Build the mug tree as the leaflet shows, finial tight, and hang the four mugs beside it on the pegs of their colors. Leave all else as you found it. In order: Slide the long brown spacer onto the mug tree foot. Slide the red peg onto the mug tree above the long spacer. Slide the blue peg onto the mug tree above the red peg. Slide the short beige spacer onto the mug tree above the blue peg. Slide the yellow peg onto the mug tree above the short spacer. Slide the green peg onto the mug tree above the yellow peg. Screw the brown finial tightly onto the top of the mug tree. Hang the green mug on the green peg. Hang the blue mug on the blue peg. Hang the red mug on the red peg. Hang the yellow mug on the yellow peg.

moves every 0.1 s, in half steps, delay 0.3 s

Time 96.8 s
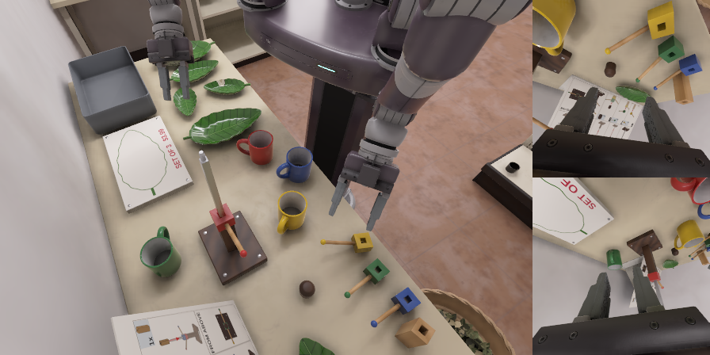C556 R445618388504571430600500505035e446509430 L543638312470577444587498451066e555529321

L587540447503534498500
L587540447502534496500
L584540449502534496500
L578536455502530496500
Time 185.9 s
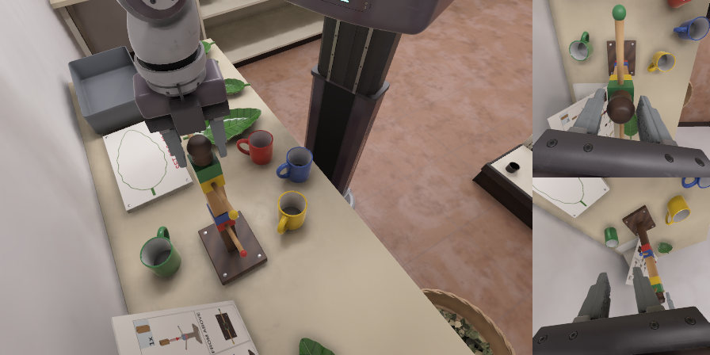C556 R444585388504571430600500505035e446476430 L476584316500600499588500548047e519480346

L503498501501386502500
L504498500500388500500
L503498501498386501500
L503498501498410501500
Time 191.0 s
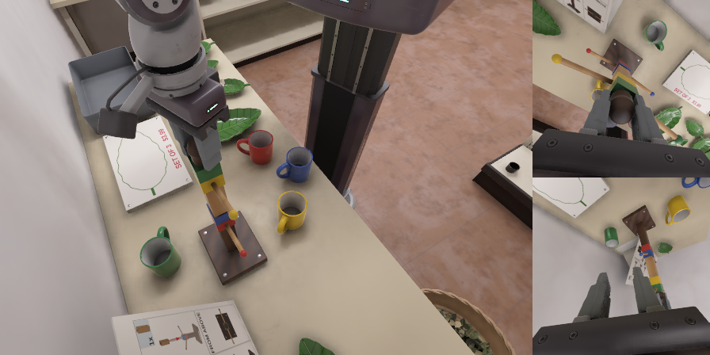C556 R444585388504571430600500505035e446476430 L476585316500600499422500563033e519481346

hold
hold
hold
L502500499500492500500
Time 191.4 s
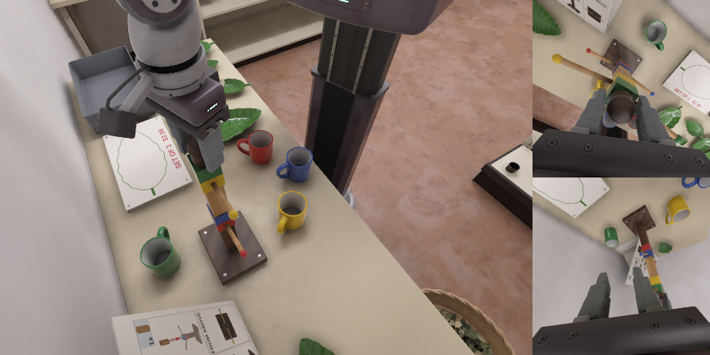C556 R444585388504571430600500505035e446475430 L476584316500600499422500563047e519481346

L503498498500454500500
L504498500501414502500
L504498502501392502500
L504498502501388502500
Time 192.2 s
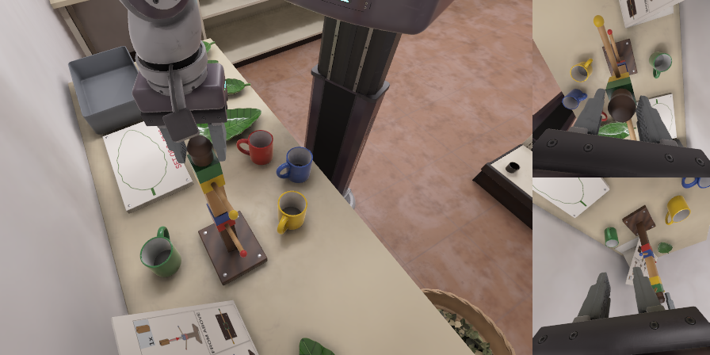C556 R444585388504571430600500505035e446476430 L476584316500600499401500487047e519480346

L503498501501388502500
L503498501501388502500
L503498501501388502500
L503498501501390502500
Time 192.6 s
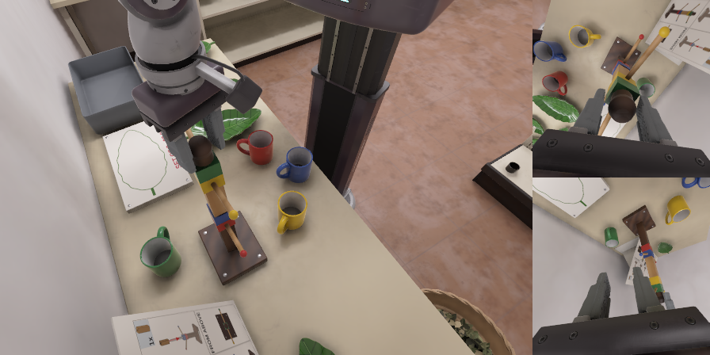C556 R444585388504571430600500505035e446476430 L476584316500600499441499419047e519481346

L503498501501388502500
L503498501501388502500
L503498501501388502500
L503498501501388502500
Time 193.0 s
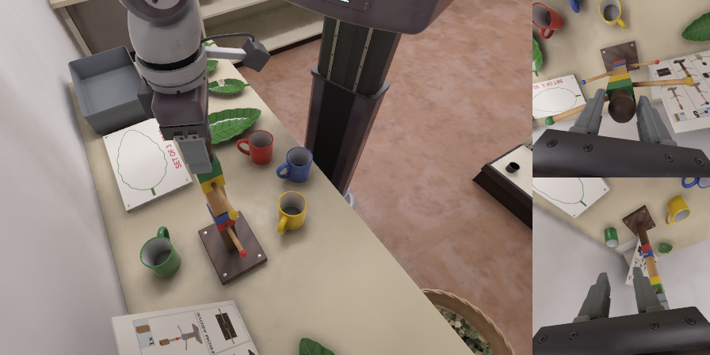C556 R444585388504571430600500505035e446476430 L476584316500600499528499404047e519481346

L504498500501388502500
L504498500501390502500
L503500501501388502500
L503500501501388502500
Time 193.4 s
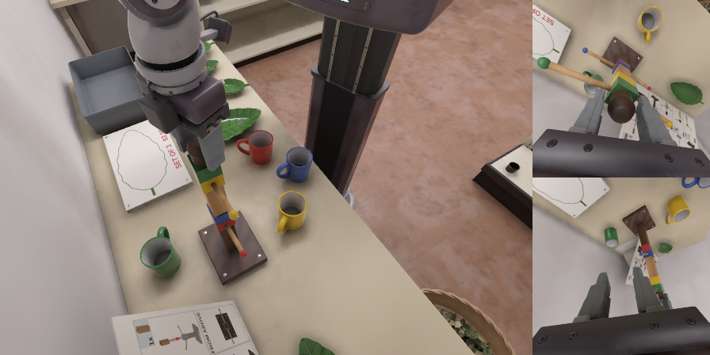C556 R444585388504571430600500505035e446476430 L476584316500600499589500454047e519481346

L503498501501390502500
L503498501501390502500
L503498501501390502500
L503498501501388502500
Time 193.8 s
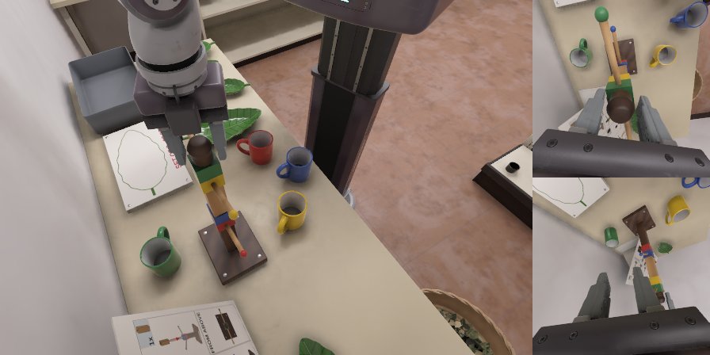C556 R444585388504571430600500505035e446476430 L476584316500600499597500523047e519481346

L503498501500388500500
L503498501500394500500
L503500501501434502500
L503500501501474502500
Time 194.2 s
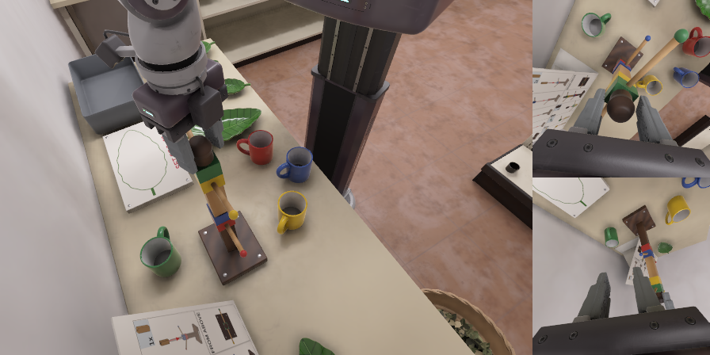C556 R444585388504571430600500505035e446476430 L476584316500600499542500591047e519481346

hold
hold
L503500501500500500460
L503500501500500500460
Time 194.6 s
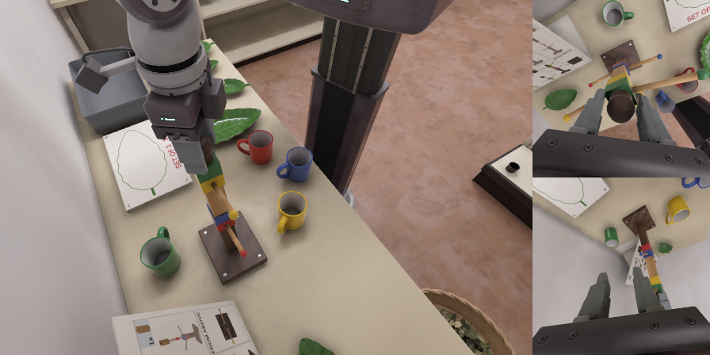C556 R444585388504571430600500505035e446476430 L476584316500600500513500599047e519481346

L504498502500500500466
hold
L504498502500508500500
L504498502500546500500
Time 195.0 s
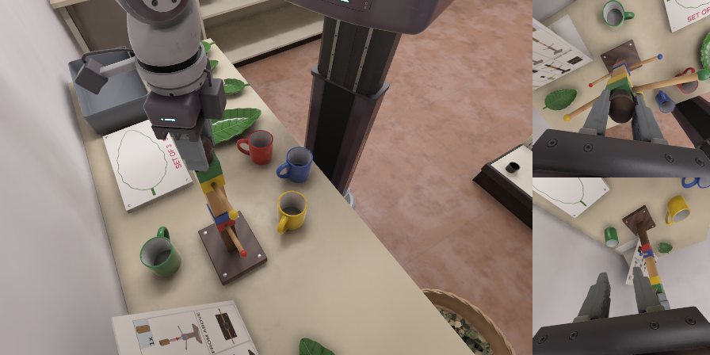C556 R444585388504571430600500505035e446476430 L476584316500600500513500599033e519481346

L504498502499586498500
L504498502499606498500
L504498502499612498500
L504498502500612500500
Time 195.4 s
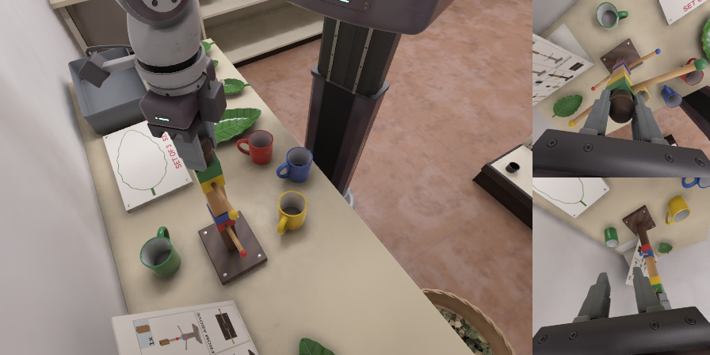C556 R444585388504571430600500505035e446476430 L476584316500600500534500594033e519481346

L504498502500612500500
L504498502500612500500
L504498502499612498500
L504498502499612498500
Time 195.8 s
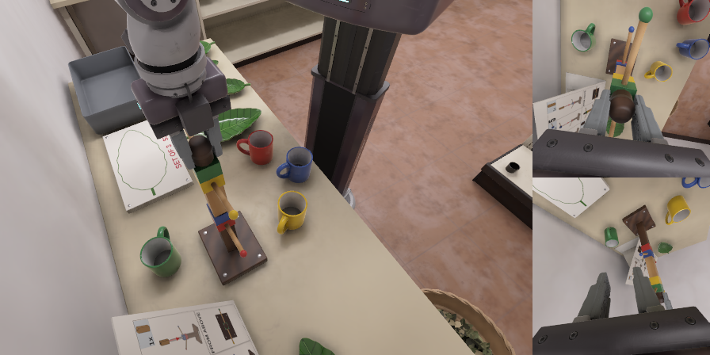C556 R444585388504571430600500505035e446476430 L476584316500600500595500532033e519481346

L504498502499612498500
L504498502499612498500
L504498502499612498500
L504498502499612498500
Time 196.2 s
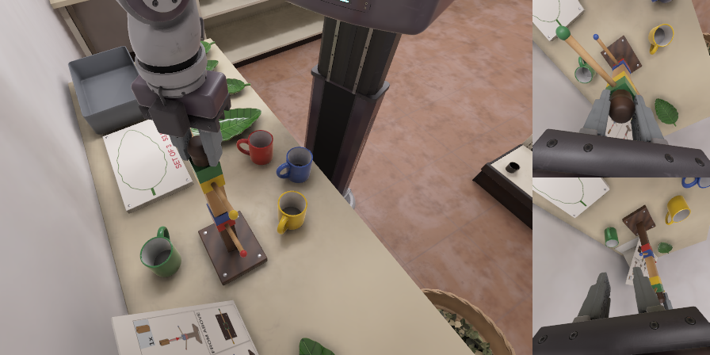C556 R444585388504571430600500505035e446476430 L476584316500600500593500462033e519481346

L504498502497612499500
L504498502497612499500
L505498501496614498500
L505498501496612498500
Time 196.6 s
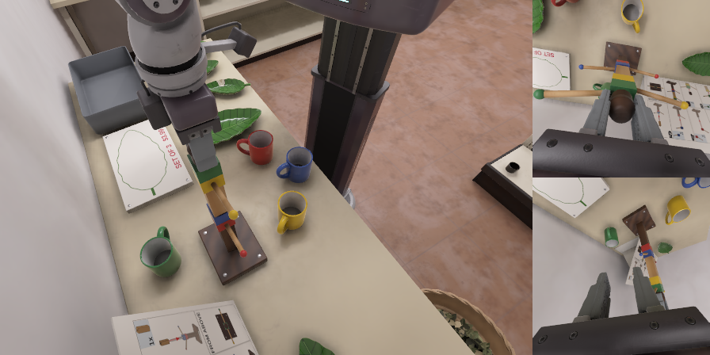C556 R444585388504571430600500505035e446476430 L476585316500600500537501407033e520481346

L504498502497612499500
L504498502497614499500
L504498502497616499500
L504498502500616500500
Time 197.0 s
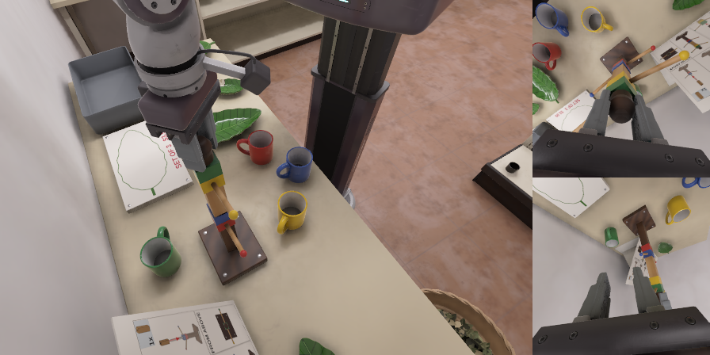C556 R444586388504571430600500505035e446476430 L476585316500600500459500409033e519481346

L502498503500618500500
L504498502499616498500
L504498502497616499500
L504498500500616500500
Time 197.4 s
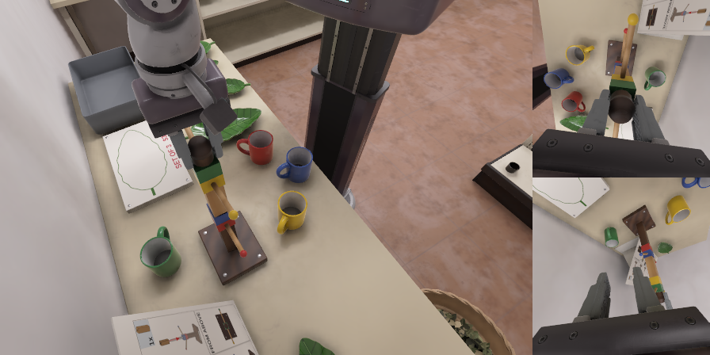C556 R444585388504571430600500505035e446476430 L476585316500600500406500466034e519481346

L504498500500608500500
L502498499500572500500
hold
hold
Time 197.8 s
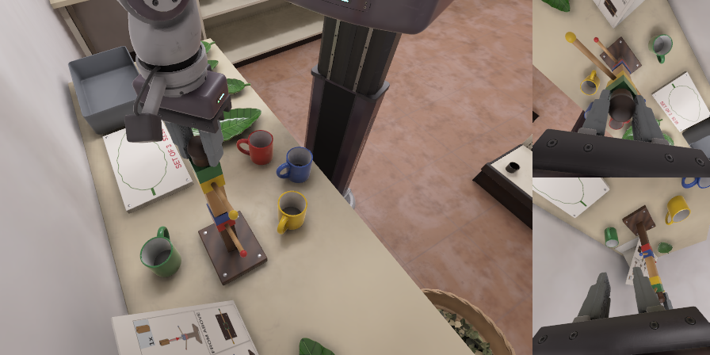C556 R444585388504571430600500505035e446476430 L476585316500600500410500544034e519481346

L503498501
hold
L503498501500504500500
R503500494500500500540 L503498501500504500527
R501506481500500500540
R499508478500500500540e499508487 Le495494496
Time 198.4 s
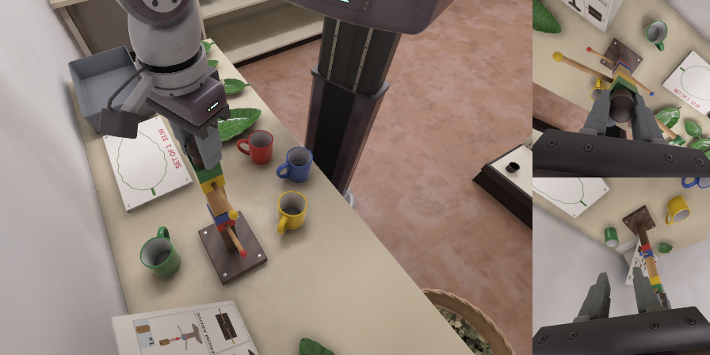C556 R444585388504571430600500505035e446476430 L476585316500600500421500562033e519481346

R502504487500500500519e499506487 Le495496496
hold
R504498502
hold
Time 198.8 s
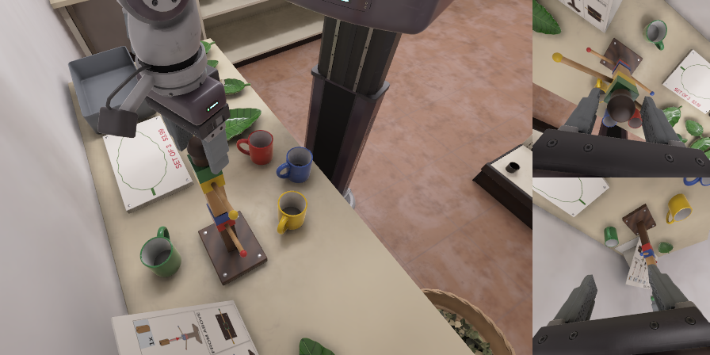C556 R444587385504571430600499505077e446477428 L476584316500600500422500563060e519481346

hold
hold
R499508475 L502492499
R493522440 L503482501
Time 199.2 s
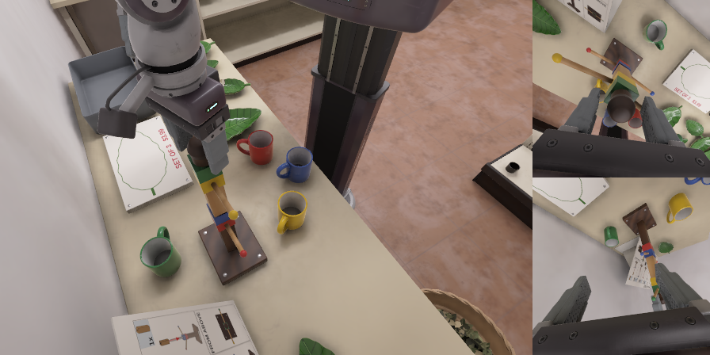C556 R444587385504571430600499505094e446477427 L476585316500600500422500563060e519481346

R491532413503498501500 L504466500
R488534400 L507452500499498503500
R489536398 L518460508497494506500
R490536399 L535484517493488511500
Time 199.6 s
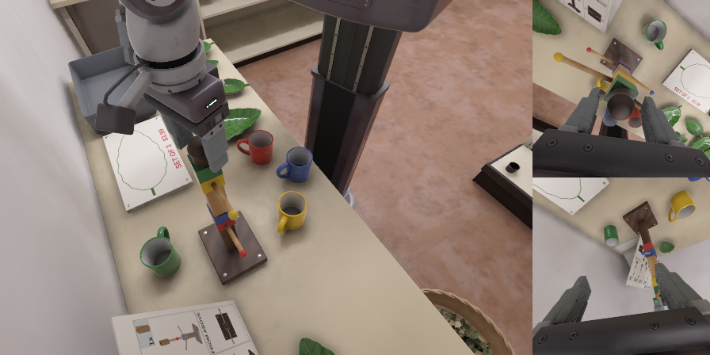C556 R443589379504571430600499505094e446479422 L476583316500600500422500563060e519480346

R489536398501500502500 L555514526488484516500
R489536398 L567538533487478521500
R491530413 L563542528489480520500
R494520441 L545530518492486514500
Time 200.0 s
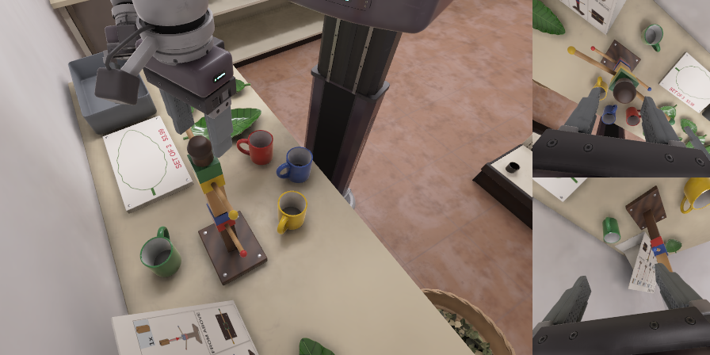C556 R440597358505572431600499506094e447487406 L479576317496600497420499560060e525473350

R495512459 L529518513494490510500
R494510466 L522516517496492509500
R495512468501500502500 L524516514493492508500
R496512465 L529518511492490507500
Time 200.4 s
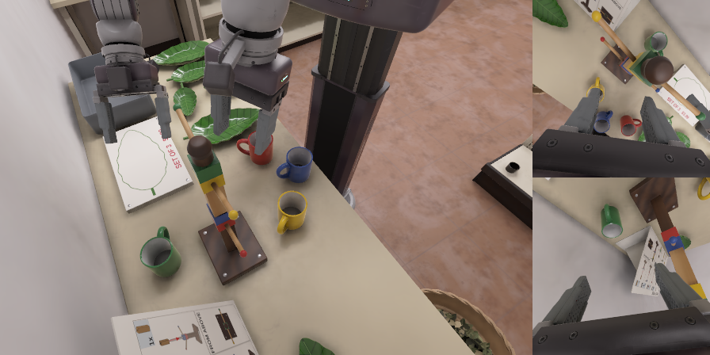C556 R438603340505572431600499506094e450496395 L491584322483598487413492549060e531469353

R494518446 L537522511491484512500
R495526427500498500500 L546530515489478520500
R496522433 L549532518487472526500
R496514454 L546530515489470525500e435484448
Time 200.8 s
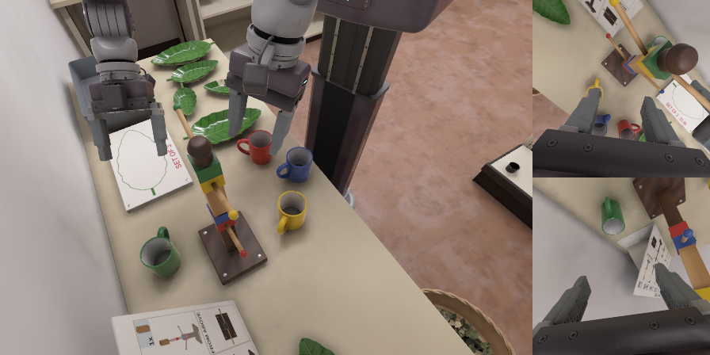C556 R436606332504573431600500507094e451500391 L496588325478596482411488544060e534470354

R496506477 L532520507488468523500
L533518476480460517500
R496508500 L531520477486462515500
L517504493493466520500
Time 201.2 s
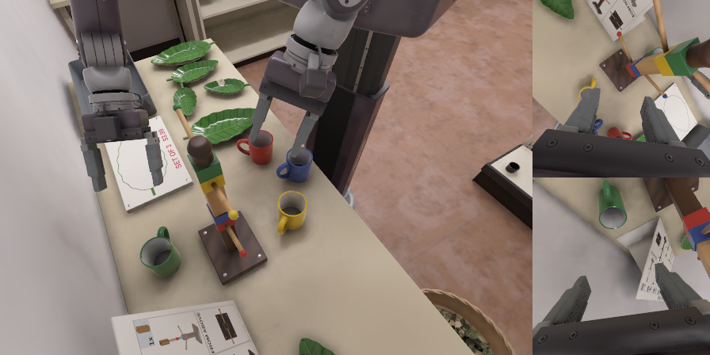C556 R435611320505573432600500507094e452508385 L502592329465590476409473531060e546478363

L522504499496466521500
L521504497498466520500
L518506492502468520500
L515508489507470519500
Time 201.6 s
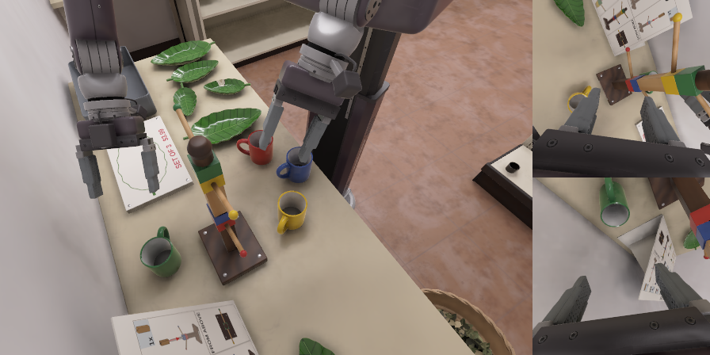C556 R434612317505573432600500507094e452509384 L507595325462582458408462509060e535479355

L515510489510472522500
L518510492516474523500
L519510493519478524500
L519508496523482524500
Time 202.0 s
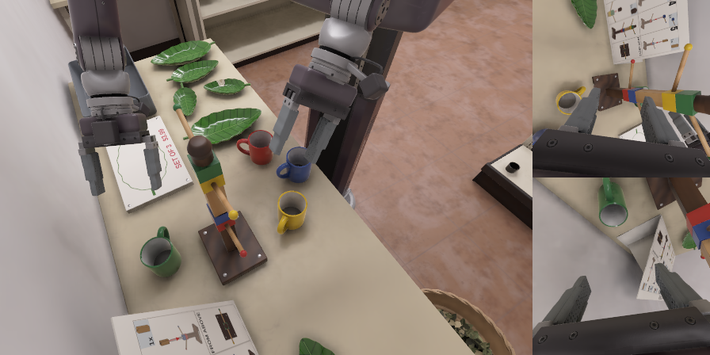C556 R435611318505573432600500507094e453509384 L510596323461577450415449487060e535483354

L515508498526486522500
L513508499528488521500
L512508500530488520500
L511506498532490519500
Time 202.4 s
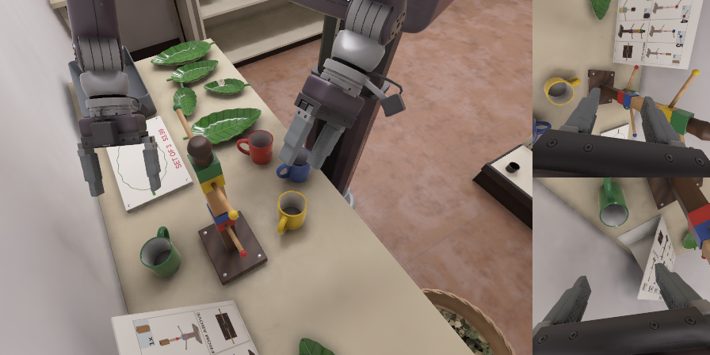C556 R434611318505573432600500507094e453509384 L513599322456577453429439466060e539485349

R501498502 L510506501533492518500
L511506503535492517500
L509504504536492514500
L509504504537492511500
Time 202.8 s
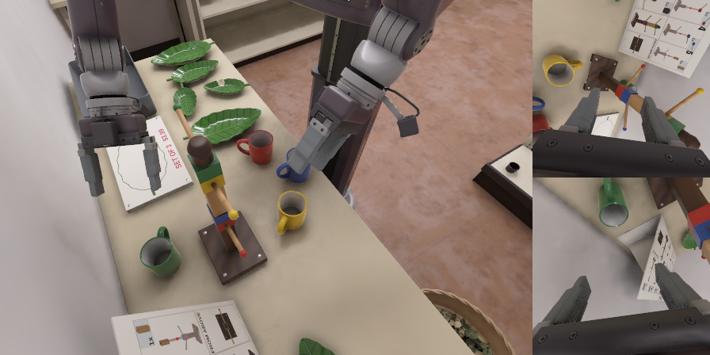C556 R434611318505573432600500507094e452509384 L516601321449579466441439447060e546486341

L509504504537492511500
L509504504538494510500
L506504503537494508500
L507504505536494507500
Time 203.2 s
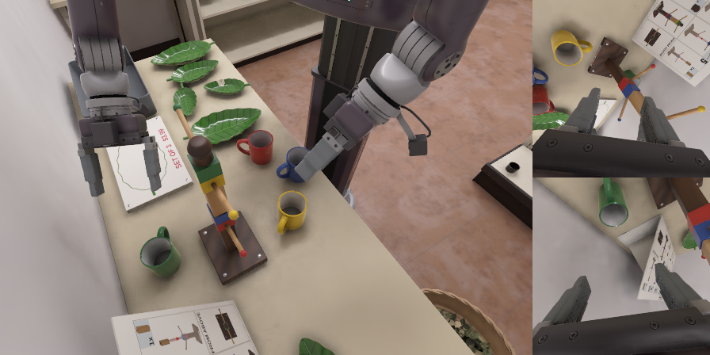C556 R434611318505573432600500507094e453509384 L518602321442580483451450429060e552487332

L508502507538494506500
L508500507540494505500
L506502506538494506500
L505502504535494505500
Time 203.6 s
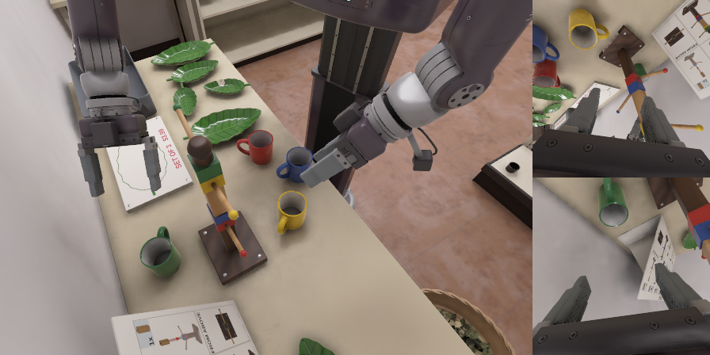C556 R434611318505573432600500507094e453509384 L519603321437578504458471414060e557489321

L505500504529496502500
L505498504519498501500
L503498505509498499500
hold
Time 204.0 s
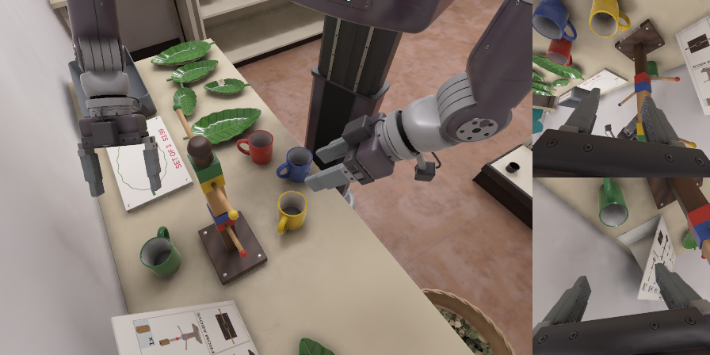C556 R434611318505573432600500507094e453509384 L520604322435573520462491408060e560493316

hold
hold
hold
hold
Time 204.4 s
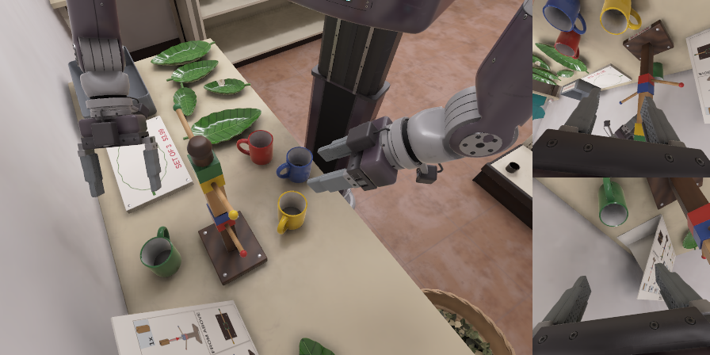C556 R434611318505573432600500507094e453509384 L521604322434571525464500407060e561494314

hold
hold
hold
L499500503
R500498504 L498500504
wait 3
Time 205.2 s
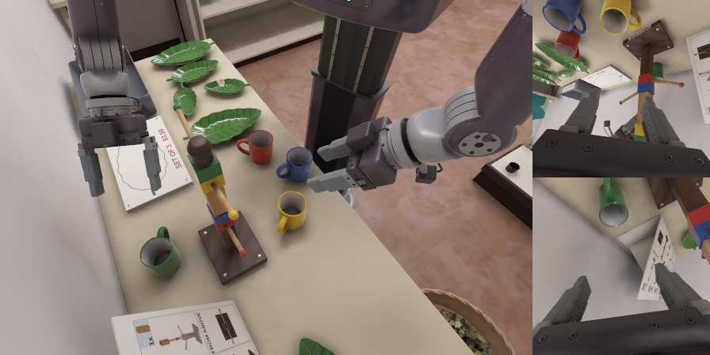C556 R434611318505573432600500507094e453509384 L521604322435571525464500407060e561494314

R499502503 L499502503
R499512503e500516500 L499514503e499518498
R500528504e500530500 L500528504e500532500
R502542503e499544498 L499540503e499544498
R501546502e499550498 L499546503e500550496
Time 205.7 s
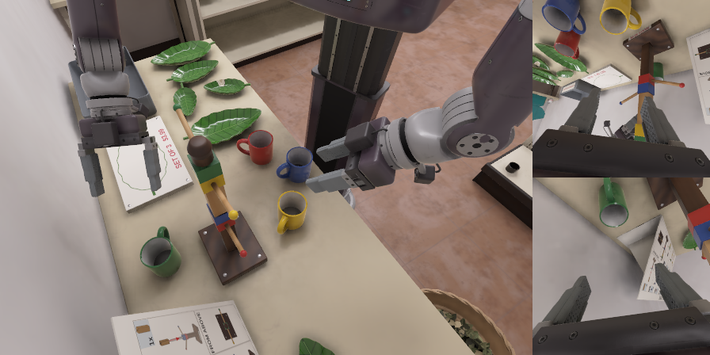C556 R434612318505573432600500507094e452509384 L521605322434571525464500407060e560494314

R501548502e499550498 L501548502e500552496
R499544503e499546498 L502544503e500548500
R499538503e500542500 L500540504e500544500
R500538504e500542500 L499540503e500544500
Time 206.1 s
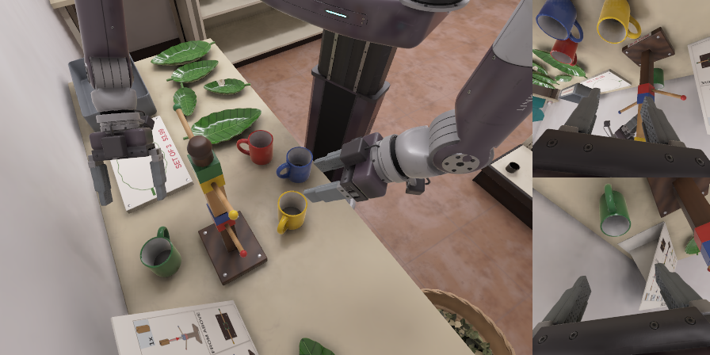C556 R434621318505573432600500507094e452517384 L521614322434571525464500407060e560503314

R501538502e500542500 L499538503e500542500
R501540502e500544500 L501538502e500542500
R501542502e500544500 L501540502e500544500
R500540504e500544500 L501540502e500544500
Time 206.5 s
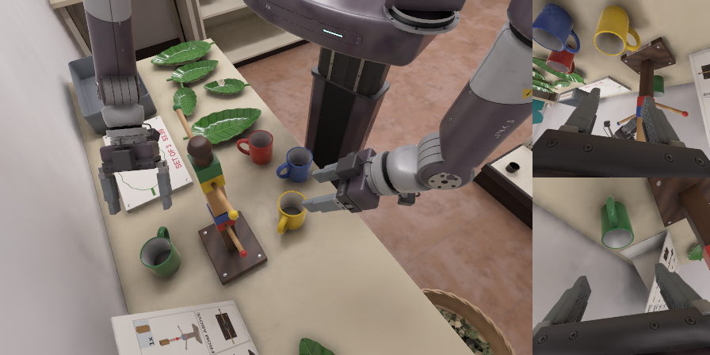C556 R434631318505573432600500507094e452529384 L521624322434571525464500407060e560514314

R500540504e500544500 L499540503e499544498
R499538503e500542500 L499540503e499544498
R501532502e502536499 L499532503e501536502
R501522502e503526501 L500520504e500524504
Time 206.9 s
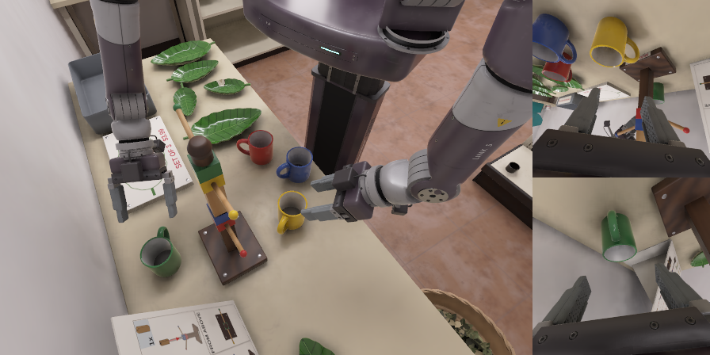C556 R434640318505573432600500507094e452538384 L521633322434571525464500407060e560523314

Le500512504
R500498504500500500500 L501500502
hold
R501500502
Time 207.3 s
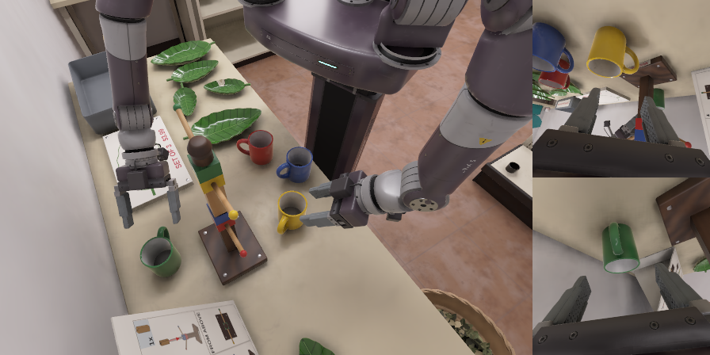C556 R434645318505573432600500507094e452543384 L521638322434571525464500407060e560528314

hold
R501504497
R503514485
R503528468
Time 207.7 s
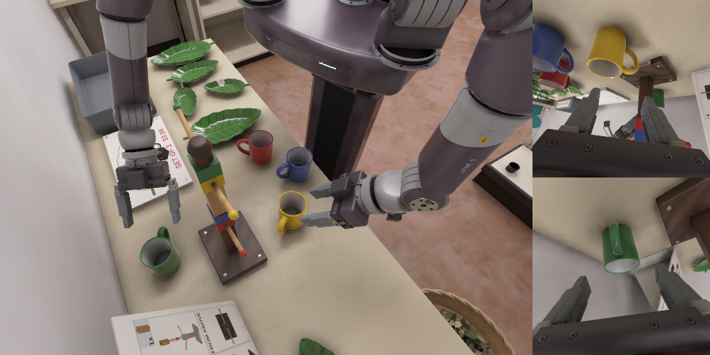C556 R434645318505573432600500507094e452543385 L521638322434571525464500407060e560528314

R504544456
R504548451500502500500
R504544459
R504532470500500500500
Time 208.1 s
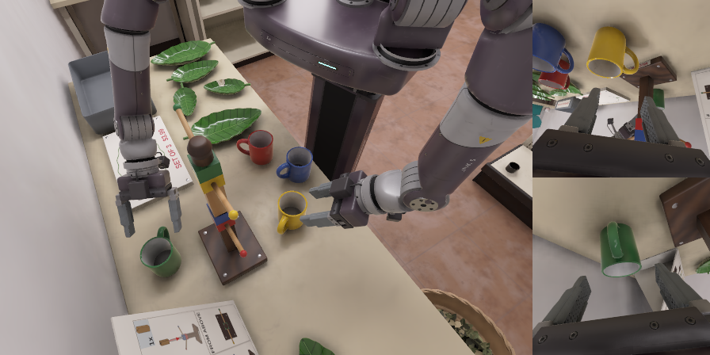C556 R435649313505573432600500507094e453547383 L521638322435571525464500407060e560528314

R502520483
R499510491
hold
hold
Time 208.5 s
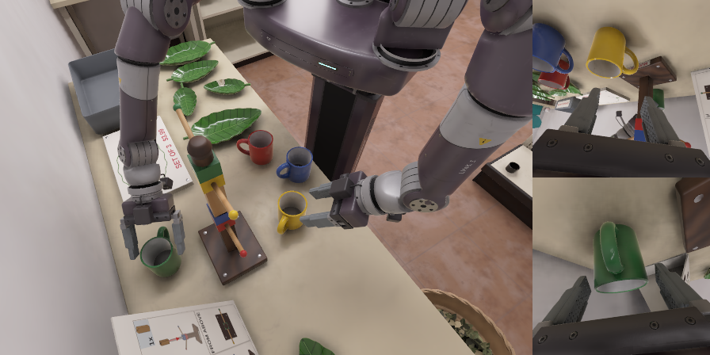C556 R435658304505573432600500507094e456561379 L521638322435571525464500407060e560528314

hold
hold
R502498503500500500460
R502498503500500500460
R501498502500500500460
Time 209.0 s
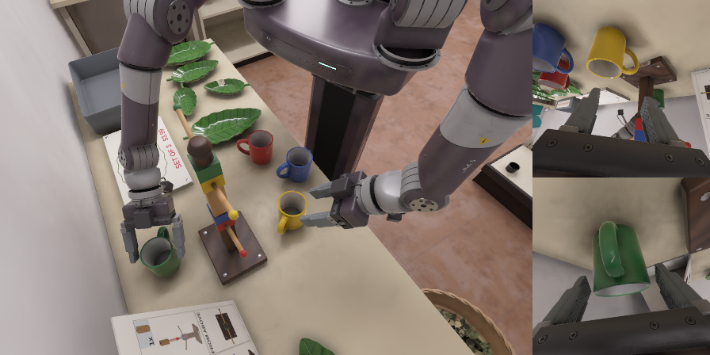C556 R435659304505573432600500507094e456562378 L521638322434571525464500407060e560528314

R499498503500500500490
R499498503500500500490
R499498503500500500490
hold
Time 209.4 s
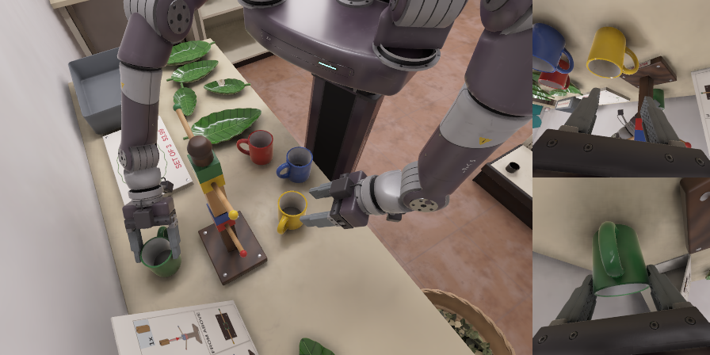C556 R435659304505573432600500507071e456562378 L521638322434571525464500407060e560528314

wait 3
R502484503
R500468504499500503500
R500448512500498507500
R499436522502492515500
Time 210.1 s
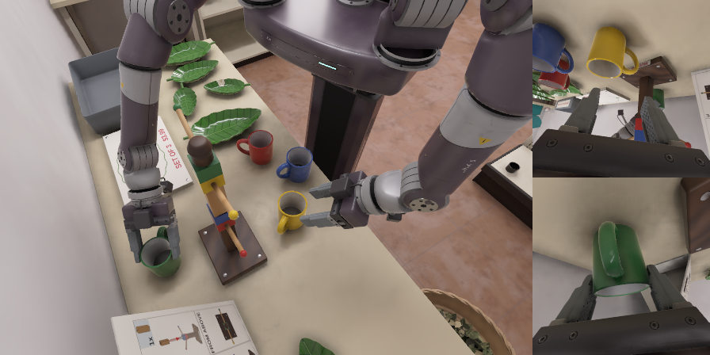C556 R435659304505573432600500507071e456562378 L521638322434571525464500407060e560528314

R499432533504486523500
R497434543506484531500
R496438549507482533500
R496436549508480534500
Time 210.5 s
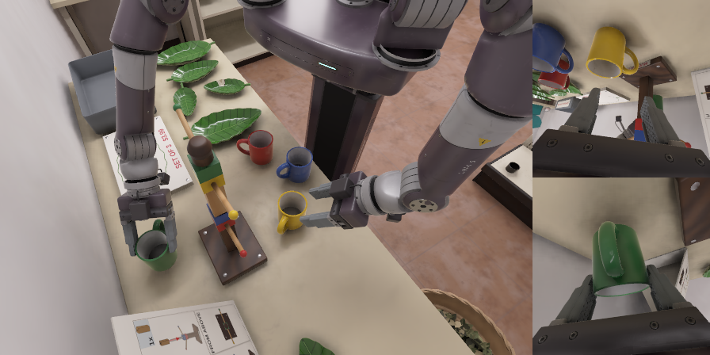C556 R435649306501574433599507510071e457547380 L521638322434571525464500407060e560528314

R496438549510480533500
R496438549510480533500
R496438549512480532500
R495436551515480533500
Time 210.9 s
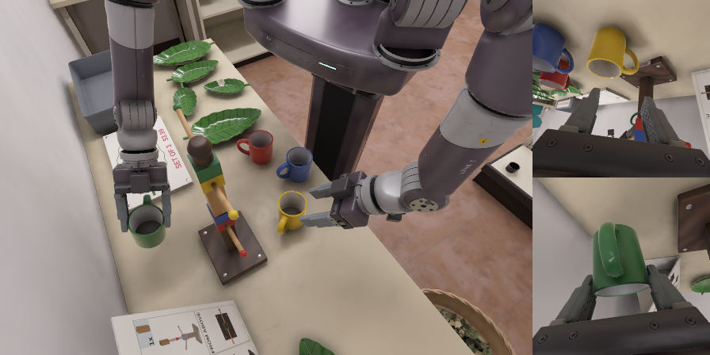C556 R434636316492577437593529524071e460531385 L521638322434571525464500407060e560528314

R495434551516480532500
R497436550515480530500
R497434550517478529500
R495434551519478528500
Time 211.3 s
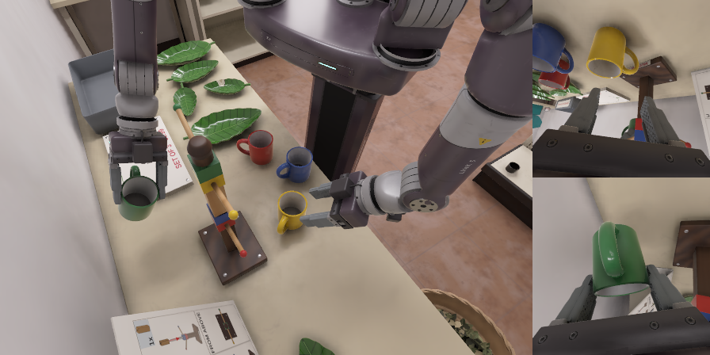C556 R433625324483579442581545538071e465521391 L521638322434571526464500407060e560528314

R495434551521478527500
R495434551521478527500
R495434551522478526500
R496434553524478525500
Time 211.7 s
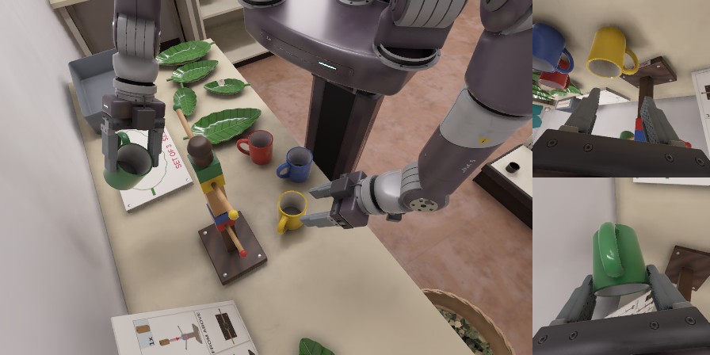C556 R432611335474582449564555555071e471510401 L521638322434571525464500407060e560528314

R497434550525476523500
R499438547525476523500
R503444545525476520500
R505446541525476520500
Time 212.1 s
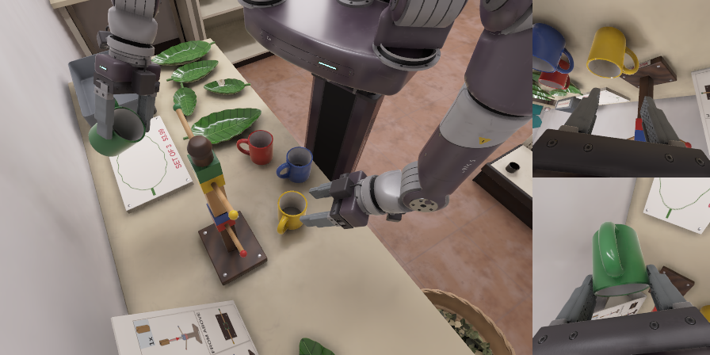C556 R431598345466584457544555572071e477499410 L521638322434571525464500407060e560528314

R511454535526474517500
R515462530525472515500
R520472523524470514500
R524482514524470514500
